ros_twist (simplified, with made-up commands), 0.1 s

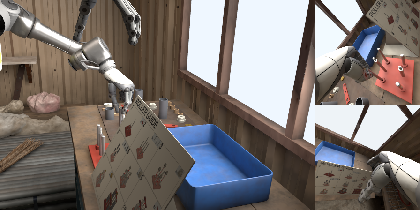R 596 -373 470, 0 0 -100, 100 -6 0, 104, tips 9 -10 133, 25 112 135, 7 113 135, -11 113 131. L 584 0 158, 1 -1 -100, -91 41 -1, 0, tips 17 -39 134, 17 -62 135, 7 -48 68, -11 -46 60. Base. Camera 715 -1088 569, 0 94 -33, 100 1 4

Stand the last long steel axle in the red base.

right_twist: {linear: {x: 0.000, y: 0.000, z: 0.000}, angular: {x: 0.00, y: 0.00, z: 0.00}}
right_gripper: {position: 0.104}
right_thumb: {thumb_x: 0.000, thumb_y: 0.000, thumb_z: 0.000}
right_index: {index_x: 0.000, index_y: 0.000, index_z: 0.000}
right_middle: {middle_x: 0.000, middle_y: 0.000, middle_z: 0.000}
right_ring: {ring_x: 0.000, ring_y: 0.000, ring_z: 0.000}
left_twist: {linear: {x: 0.000, y: 0.009, z: -0.029}, angular: {x: 0.00, y: 0.00, z: 0.00}}
left_gripper: {position: 0.000}
left_thumb: {thumb_x: 0.000, thumb_y: 0.000, thumb_z: 0.000}
left_index: {index_x: 0.000, index_y: 0.000, index_z: 0.000}
left_middle: {middle_x: 0.000, middle_y: 0.000, middle_z: 0.000}
left_ring: {ring_x: 0.000, ring_y: 0.000, ring_z: 0.000}
cmd_vel: {linear: {x: 0.000, y: 0.000}, angular: {z: 0.00}}
